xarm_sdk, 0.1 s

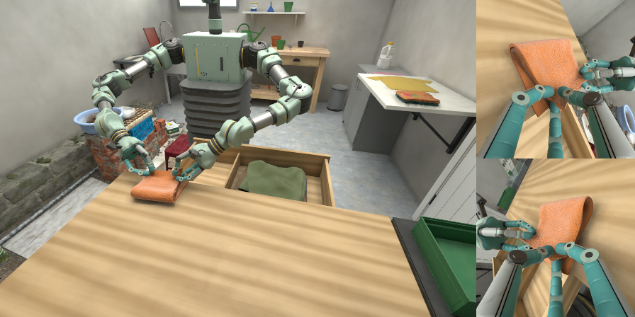R 629 -61 886, 35 80 -50, -2 -52 -85, 9, tips 0 -12 146, 12 1 146, -11 8 147. L 626 48 886, 39 -72 -57, 6 -60 80, 10, tips 0 13 147, 11 -5 146, -11 -8 147. Base. Camera 1144 382 1358, -80 -19 -57, -24 97 1
right.set_servo_cartesian([629.2, -61.1, 885.8, -120.2, -9.6, -17.9])
right.set_gripper_position(56)
right.move_thumb(0.0, -12.5, 145.8)
right.move_index(12.3, 0.9, 145.7)
right.move_middle(-10.7, 7.9, 146.6)
left.set_servo_cartesian([625.9, 48.0, 886.0, 125.7, -11.4, 20.6])
left.set_gripper_position(59)
left.move_thumb(0.0, 12.6, 147.0)
left.move_index(11.2, -5.1, 146.4)
left.move_middle(-11.4, -7.8, 147.2)
base.move(0.0, 0.0, 0.0)

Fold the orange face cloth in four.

right.set_servo_cartesian([629.7, -61.1, 888.1, -120.2, -9.6, -17.9])
right.set_gripper_position(214)
right.move_thumb(0.0, -26.0, 146.7)
right.move_index(22.3, 16.9, 145.7)
right.move_middle(-23.7, 10.9, 145.6)
left.set_servo_cartesian([625.6, 48.2, 888.3, 125.7, -11.4, 20.6])
left.set_gripper_position(204)
left.move_thumb(0.0, 25.6, 146.0)
left.move_index(22.2, -14.1, 145.4)
left.move_middle(-21.6, -11.4, 145.9)
